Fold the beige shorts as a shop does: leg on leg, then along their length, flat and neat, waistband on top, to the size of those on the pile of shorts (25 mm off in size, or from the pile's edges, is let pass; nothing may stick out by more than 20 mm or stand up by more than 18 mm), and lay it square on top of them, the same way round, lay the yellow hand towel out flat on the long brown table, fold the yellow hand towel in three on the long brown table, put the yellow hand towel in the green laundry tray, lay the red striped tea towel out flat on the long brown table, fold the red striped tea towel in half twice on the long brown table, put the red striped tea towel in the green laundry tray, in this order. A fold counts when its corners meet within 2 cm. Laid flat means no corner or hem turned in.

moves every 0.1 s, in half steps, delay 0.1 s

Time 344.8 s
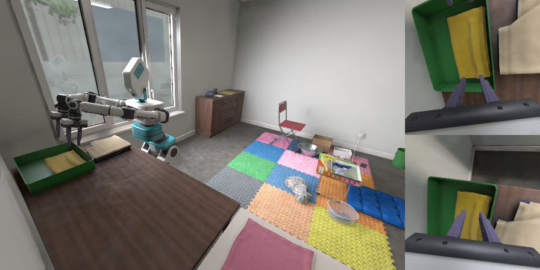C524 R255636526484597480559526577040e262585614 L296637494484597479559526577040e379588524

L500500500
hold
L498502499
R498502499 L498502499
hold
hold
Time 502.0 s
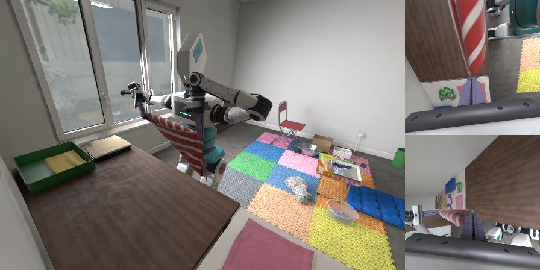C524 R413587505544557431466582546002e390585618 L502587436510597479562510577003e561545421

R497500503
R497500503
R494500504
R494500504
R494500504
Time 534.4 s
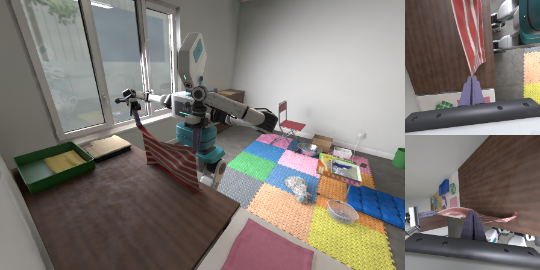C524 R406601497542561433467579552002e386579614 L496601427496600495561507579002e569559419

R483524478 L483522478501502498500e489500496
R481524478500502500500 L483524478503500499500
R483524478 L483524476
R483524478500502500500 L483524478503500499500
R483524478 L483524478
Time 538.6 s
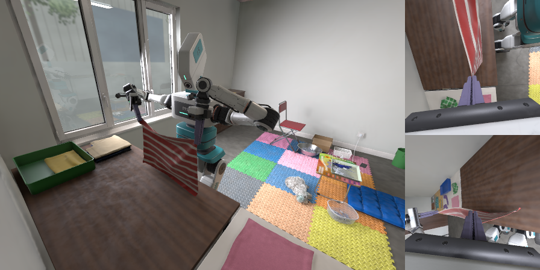C524 R408591500543562434466579551002e386578614 L499592431491599488561515578002e571556421

R517470522500496500500 L517468524493500506500
R517470522500496500500 L517470522494500504500
R514476518501496498500 L513476516495500502500
R510482513 L510484513497500503500
R508484512 L508486512497500503500
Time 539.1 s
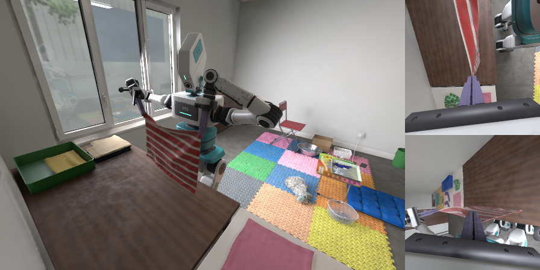C524 R413583506545562436464579550002e386579615 L503583436486597482560523577002e574553423

R510484513500498500500e501510498 L510486513
R508486512 L510484513497500501500
R509486510500498500500 L508484512497500503500
R509486510 L508486512497500503500
R510484513500498500500 L510486513497500503500
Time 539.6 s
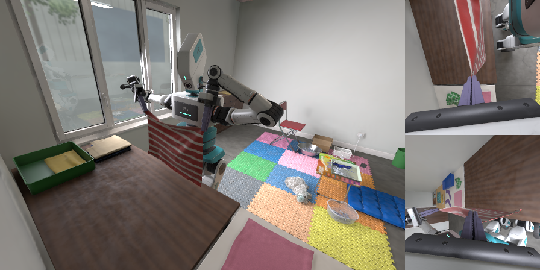C524 R415579509546561436464579550002e386580615 L506579440483596479559527576002e575551425

R508484512 L510486513495500502500
R508486512500498500500 L508484512e507486509
R510486513 L508484512497500503500e507490509
R508486512500498500500 L509486510497500503500e506494507
R506490507 L506492507
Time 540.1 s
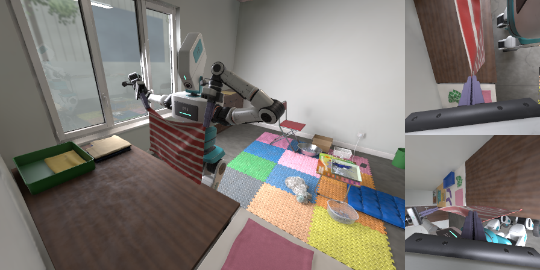C524 R418575513547562437463579549002e386579615 L508575443481595475558531575002e577549427

hold
hold
hold
hold
hold
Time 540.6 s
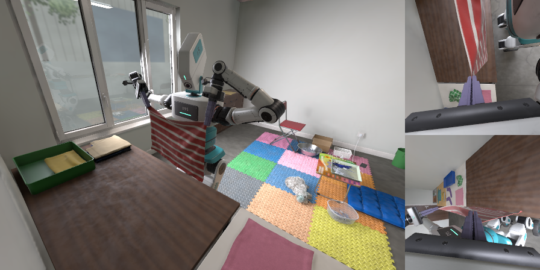C524 R418574514548562437463579549002e386579614 L509574444481595474558532575002e577548427

hold
hold
hold
hold
hold
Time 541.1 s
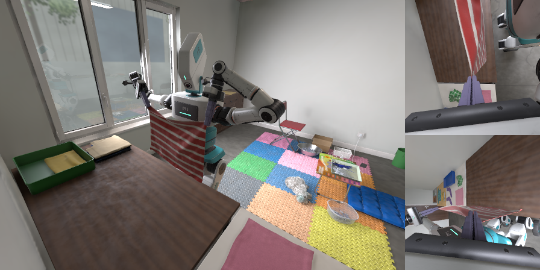C524 R418574514548562437463579549002e386579615 L509574444481595474558532575002e577548427

hold
hold
hold
hold
hold
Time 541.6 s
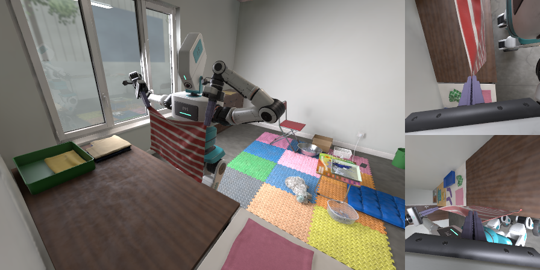C524 R418574514548562437463579549002e386579615 L509574444481595474558532575002e577548427

hold
hold
hold
hold
hold
B496500500
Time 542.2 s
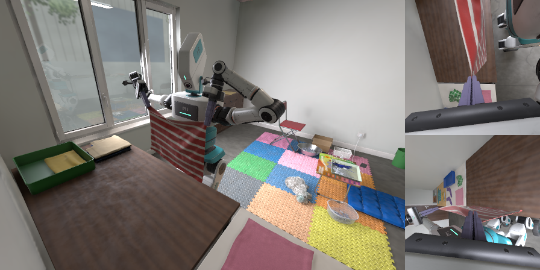C524 R418574514548562437463579549002e386579615 L509574444481595474558532575002e577548427

B484500501
B468500501
R504498506 B456500501
B450500501
B452500501
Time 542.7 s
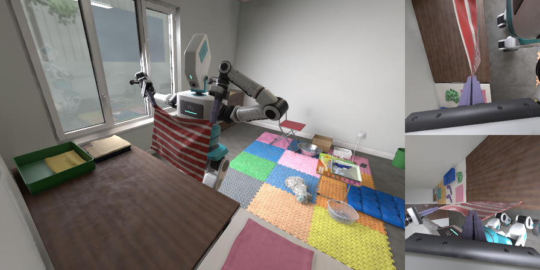C524 R428574525548562437462579549002e393579624 L519574456481595474558532575002e585548437

B461500501
B476500500
hold
L496502494500500500500
hold
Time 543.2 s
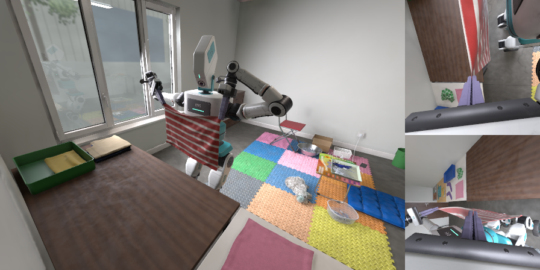C524 R437574537548562437462579549002e405579637 L528574467480595474558533575002e596548451

hold
hold
hold
hold
hold
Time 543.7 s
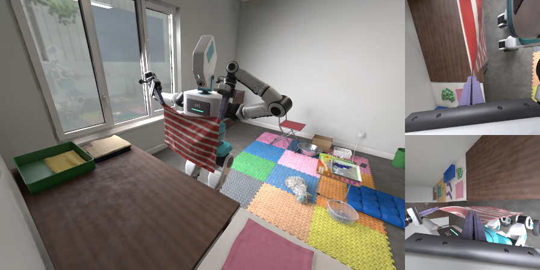C524 R437574536548562437462579549002e404579637 L528574466480595474558533575002e596548450

hold
hold
hold
hold
hold
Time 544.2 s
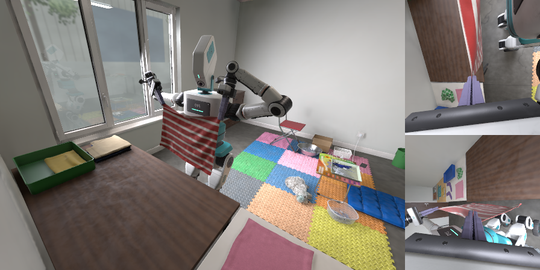C524 R437574536548562437462579549002e404579637 L528574467480595474558533575002e596548450

R499520497 L499520497503500497500
R497540497500502500500 L497540497508500495500
R497548497500504500500 L497548497509500493500
R497548497500504500500 L498548495509500493500
R495548496 L496546494509500493500
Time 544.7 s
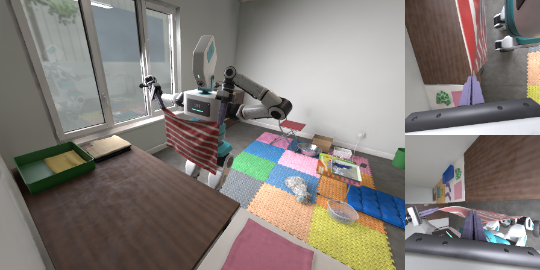C524 R436582535547561436463579549002e406583639 L527583466485597479559526577002e597552449

R496546494500504500500 L497548497509500493500
R497548497 L497548497508500495500
R497546497502504501500 L497546497508500495500
R495546496e513522509 L498546495509502493500
R495544496500502500500 L498542495509502493500
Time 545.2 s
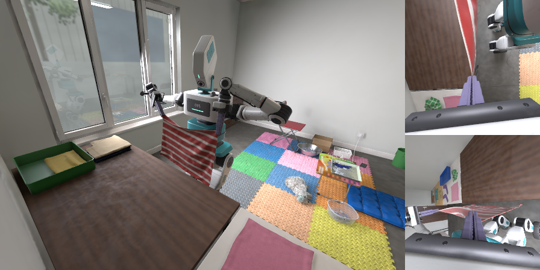C524 R435595534545562436465579551002e411589643 L526596465491599488560515578002e597557447

R499526497 L497526497
R500508500
hold
hold
hold
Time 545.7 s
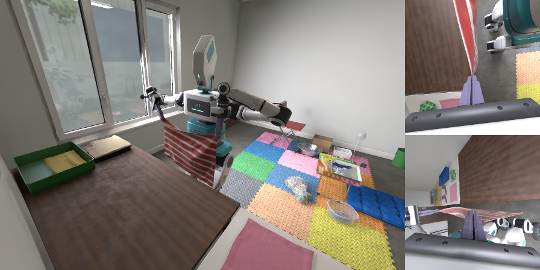C524 R435600534545561435465579551002e414591644 L526600464493599491561511579002e597560447

hold
hold
hold
B502500500
B510500500
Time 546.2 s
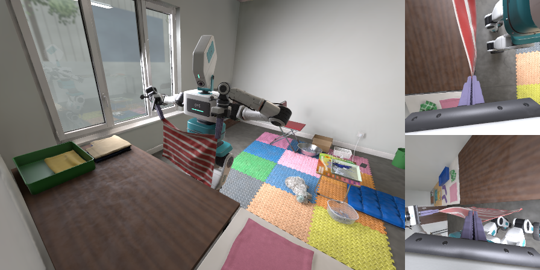C524 R435600534545561435465579551002e413591644 L526600464493599491561511578002e597560447

B525500500
B540500499
L497502497503500499500 B550500499
L499502497 B554500499
B552500500
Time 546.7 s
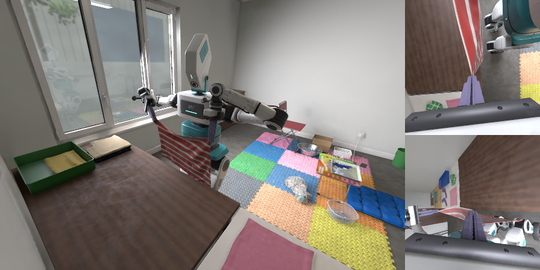C524 R423600519545561435465579551002e404591632 L514600450493599492561511578002e587560434

B544500500
B532500500
B517500499
R503500503499502502500
hold
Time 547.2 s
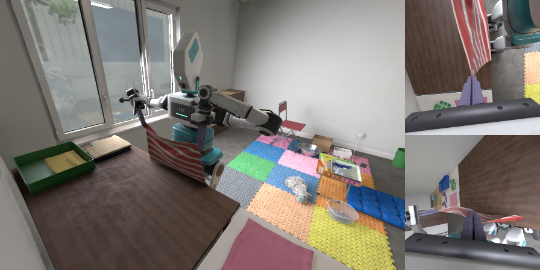C524 R411600505545562435465579551002e390591616 L502601435494599492561510578002e573560417

R501498503
hold
hold
hold
hold
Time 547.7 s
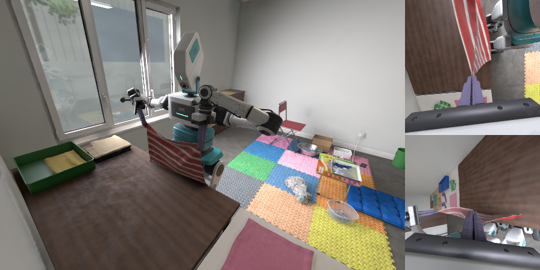C524 R412600505544562435465579551002e391592616 L503600436493599492561510578002e574560418

hold
hold
hold
hold
hold
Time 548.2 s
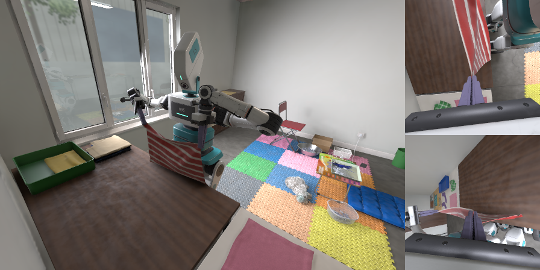C524 R412600505544562435465579551002e391592616 L503600436493599492561510578002e574560418

hold
hold
hold
hold
hold
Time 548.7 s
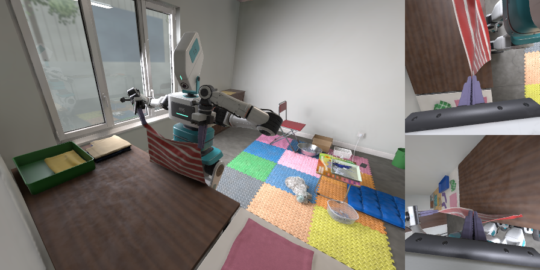C524 R412600505544562435465579551002e391592616 L503600436493599492561510578002e574560418

hold
hold
R498502499 L499502497
R491508490 L491508490
R485514479500502500500 L484514481503500499500
R482518474 L482516476
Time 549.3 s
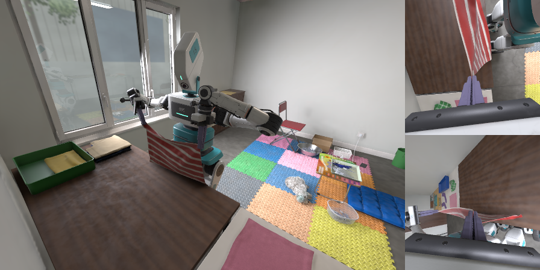C524 R411601505544562435465579551002e391591616 L502601435493599492561510578002e573560417

R482520476500504500500 L482518476501500498500
R482520476 L482518476501500498500
R482518476500504500500 L480518475503498499500
R482518476 L480516475503498499500
R482518476 L482516476501500498500
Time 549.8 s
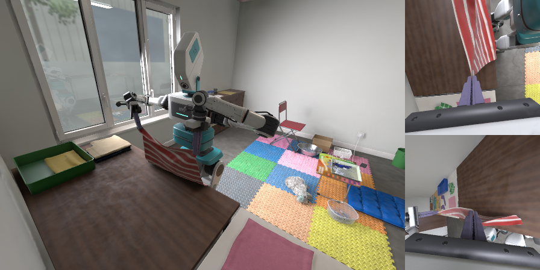C524 R406606497542562434467579552002e386585613 L496607427496600495561507579002e569562415

R482518476499504502500 L482518476501500498500
R482520476 L480518475
R481522478500504500500 L482522476503500499500
R481526478 L483526476
R481528478500502500500 L483528476
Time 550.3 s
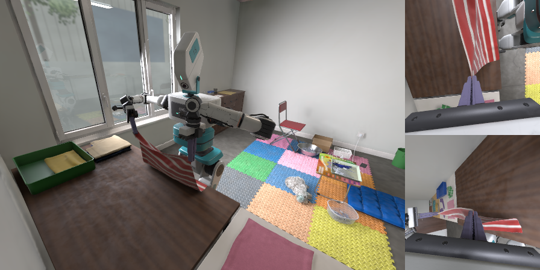C524 R401611491541562433468579553002e383581610 L491611421497600496561505579002e565563413

R482528476500502500500 L481528478500500500500
R483528476500504500500 L481528478
R481528478 L482526476501500498500e485500494
R481526478 L483526476
R481526478500504500500 L482526476500500500500
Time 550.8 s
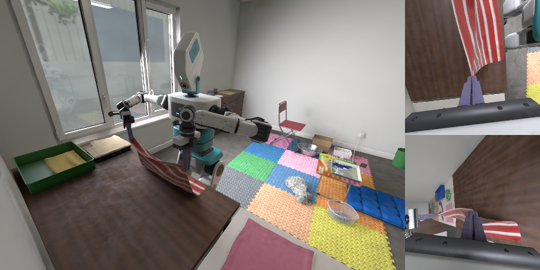C524 R396619484540562432469579553002e378577605 L486619415498600498561503579002e561565411

R483528476 L481530478502500501500
R483528476 L483528476
R482528476499502502500 L483528476501500498500
R481528478500504500500 L481528478
R481528478500504500500e486498475 L481528478
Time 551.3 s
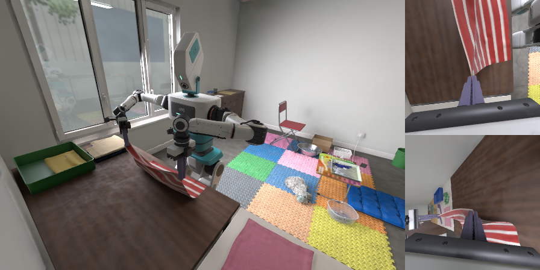C524 R391627478538562431470579554002e374573598 L481627408499600499561501579002e557567409

R481528478e487504473 L483526476502500501500e493508495
R482528476500502500500 L483528476
R483528476500504500500 L482528476
R481528478 L481530478
R481528478502502501500 L483526476500500500500
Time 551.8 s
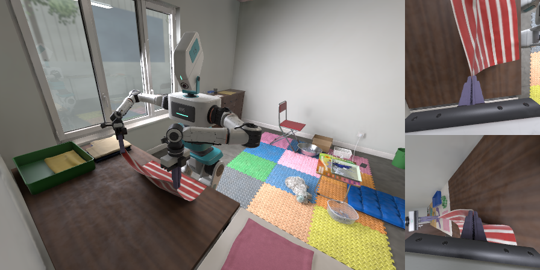C524 R386635471537562430472579555002e370573590 L476635402500600500561500579002e551570407

R491518486 L489516485
hold
hold
hold
L500500500
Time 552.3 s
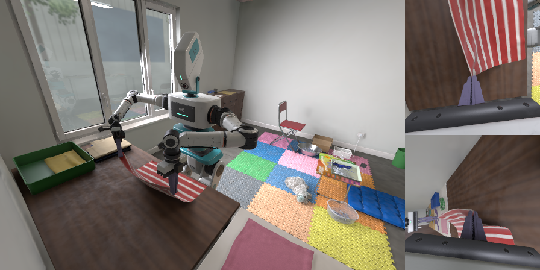C524 R384639468536562430472578555002e368573586 L474639399500600500561500579002e549571407

hold
R499498502
hold
hold
hold
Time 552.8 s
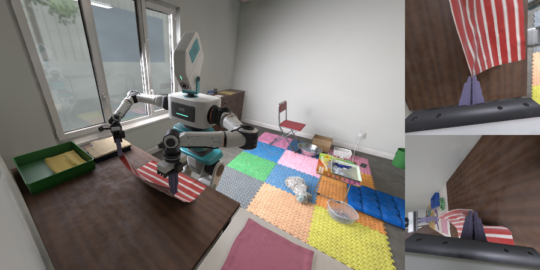C524 R383639468536562430472578555002e368573586 L474639399500600500561500579002e549571407

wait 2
R491514490 L492514488
R485526479502502501500 L485526479
R482532474 L480532475
R480532475501502503500 L480532475
R481532478 L482530476
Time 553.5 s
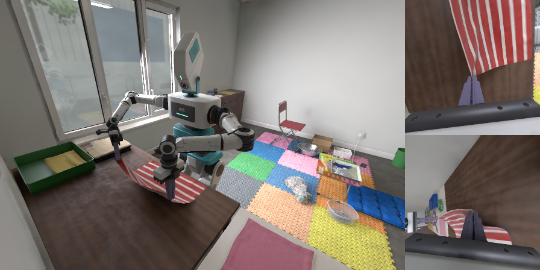C524 R380644464535563431472578556002e366574581 L471644394500600500561500579002e546573406

R482530476502502501500 L482530476
R482530476502504501500 L482532476
R480532475 L482532476
R480530475 L482530476
R482530476502502501500 L480530475
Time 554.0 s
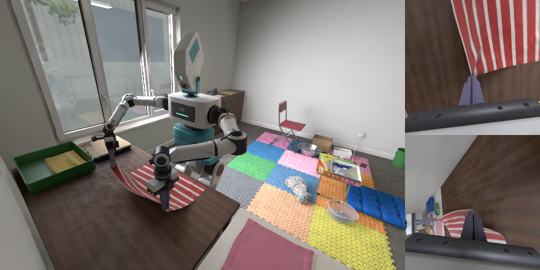C524 R375653457533564431472577558002e364577572 L465653388500600500561500579002e539577406

R482530476 L480532475
R481532478501502503500e499526474 L482530474
R481532478501504503500e500532477 L482530474
R482530476502504501500 L482530476
R481526478504502501500 L483526478
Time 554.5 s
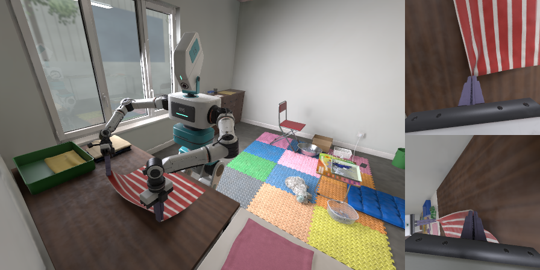C524 R370661450531565431473576559002e364584564 L460661381500600501561500579002e531581406

R483524478 L485524479
R485522479504500501500 L485522479
R486524482 L484522481
R484522481503502503500e505524476 L484522481
R484522481503502503500e506526474 L485522479
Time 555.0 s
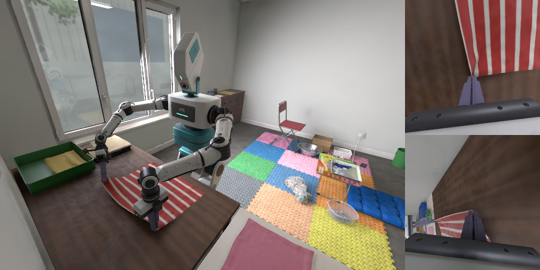C524 R365668445531568433472574562002e364588555 L456668375500600501561500579002e523585407

R484522481e505518470 L485522479
R484522481504500501500 L485522479
R488520482 L486518482501500498500
R489514485 L489514485503500497500
R490512487501500503500 L490512487504500495500
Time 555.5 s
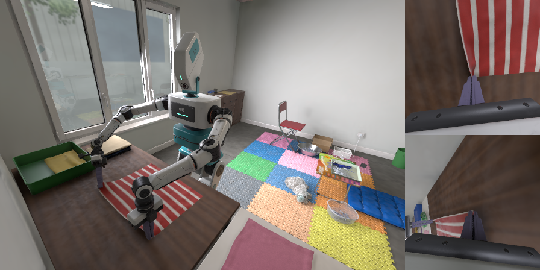C524 R362674439530570435471572564002e366593547 L452674369501600501561498579002e513589410

R490512487 L490512487504500495500
R495508492502500501500
hold
L501500498
hold
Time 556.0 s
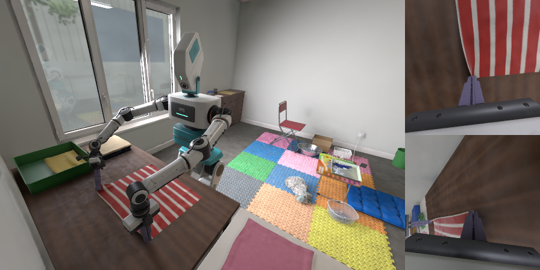C524 R360675437529571436471571564002e367595543 L450676368503600504561495579002e502591414

hold
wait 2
R501498498500500500510 L498498499500500500507
R499496497500500500513 L497498497499500502513
R501496496 L497500497497500503500
R501494496500500500520 L497500497497500503513
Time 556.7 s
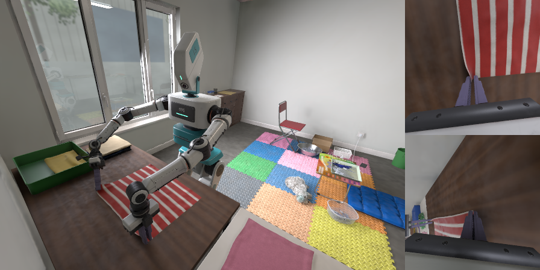C524 R360675437529571436471571564004e367595543 L450676367502600503561496579015e502591414

R501494496 L498498495497500501500
R501496496500500500508 L497498497497500501507
R501496496 L497500497497500503500
R501494498500500500503 L498498495497500503503
R499492504 L499490497
